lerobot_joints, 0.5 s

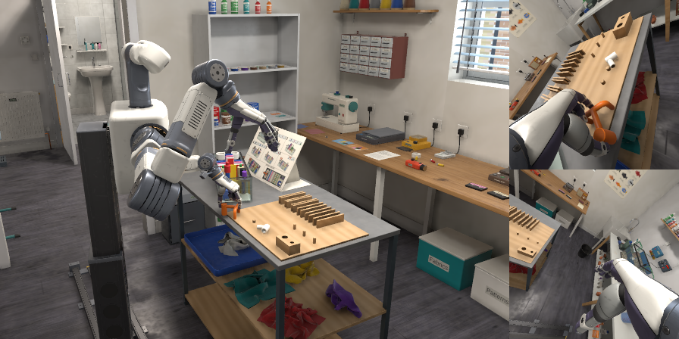R joints 132 96 -75 123 -79 107 -151, 319 -421 526, 0 0 -100, 100 0 0, 96, tips 15 -12 123, 21 106 124, 4 106 125, -13 107 122, -28 104 102. L joints -17 40 -2 122 42 -60 -8, 400 277 54, 1 1 -100, -88 47 0, 48, tips 15 -2 125, 15 -88 125, 7 -43 73, -10 -41 64, -21 -39 58. Torso joints 832. Base. Camera 30 -1564 869, 24 91 -33, 97 -26 -1
{"right_j1.pos": 132.4, "right_j2.pos": 96.1, "right_j3.pos": -74.8, "right_j4.pos": 123.2, "right_j5.pos": -78.9, "right_j6.pos": 107.5, "right_j7.pos": -151.3, "right_grip.pos": 100, "right_thumb_x.pos": 15.0, "right_thumb_y.pos": -12.1, "right_thumb_z.pos": 123.1, "right_index_x.pos": 21.1, "right_index_y.pos": 105.7, "right_index_z.pos": 124.2, "right_middle_x.pos": 4.0, "right_middle_y.pos": 106.3, "right_middle_z.pos": 125.3, "right_ring_x.pos": -12.5, "right_ring_y.pos": 106.7, "right_ring_z.pos": 121.6, "right_little_x.pos": -28.1, "right_little_y.pos": 104.4, "right_little_z.pos": 102.2, "left_j1.pos": -17.5, "left_j2.pos": 39.6, "left_j3.pos": -1.5, "left_j4.pos": 121.8, "left_j5.pos": 41.7, "left_j6.pos": -59.8, "left_j7.pos": -8.4, "left_grip.pos": 50, "left_thumb_x.pos": 15.3, "left_thumb_y.pos": -2.2, "left_thumb_z.pos": 124.6, "left_index_x.pos": 15.1, "left_index_y.pos": -87.6, "left_index_z.pos": 125.4, "left_middle_x.pos": 6.6, "left_middle_y.pos": -43.4, "left_middle_z.pos": 72.5, "left_ring_x.pos": -9.8, "left_ring_y.pos": -40.5, "left_ring_z.pos": 64.1, "left_little_x.pos": -21.1, "left_little_y.pos": -39.4, "left_little_z.pos": 58.2, "t1.pos": 832.3, "forward.pos": 0.0, "left.pos": 0.0, "turn_left.pos": 0.0}

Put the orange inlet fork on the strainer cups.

{"right_j1.pos": 132.4, "right_j2.pos": 96.1, "right_j3.pos": -74.8, "right_j4.pos": 123.2, "right_j5.pos": -78.9, "right_j6.pos": 107.5, "right_j7.pos": -151.3, "right_grip.pos": 100, "right_thumb_x.pos": 14.9, "right_thumb_y.pos": -12.0, "right_thumb_z.pos": 123.1, "right_index_x.pos": 21.1, "right_index_y.pos": 105.6, "right_index_z.pos": 124.2, "right_middle_x.pos": 3.9, "right_middle_y.pos": 106.3, "right_middle_z.pos": 125.3, "right_ring_x.pos": -12.6, "right_ring_y.pos": 106.7, "right_ring_z.pos": 121.6, "right_little_x.pos": -28.1, "right_little_y.pos": 104.3, "right_little_z.pos": 102.2, "left_j1.pos": -15.2, "left_j2.pos": 43.5, "left_j3.pos": 2.2, "left_j4.pos": 129.2, "left_j5.pos": 45.6, "left_j6.pos": -67.8, "left_j7.pos": -3.0, "left_grip.pos": 34, "left_thumb_x.pos": 16.3, "left_thumb_y.pos": -31.2, "left_thumb_z.pos": 122.6, "left_index_x.pos": 17.1, "left_index_y.pos": -60.6, "left_index_z.pos": 122.4, "left_middle_x.pos": 6.6, "left_middle_y.pos": -43.5, "left_middle_z.pos": 66.7, "left_ring_x.pos": -9.8, "left_ring_y.pos": -40.3, "left_ring_z.pos": 59.4, "left_little_x.pos": -20.9, "left_little_y.pos": -39.7, "left_little_z.pos": 54.6, "t1.pos": 832.4, "forward.pos": 0.0, "left.pos": 0.0, "turn_left.pos": 0.0}
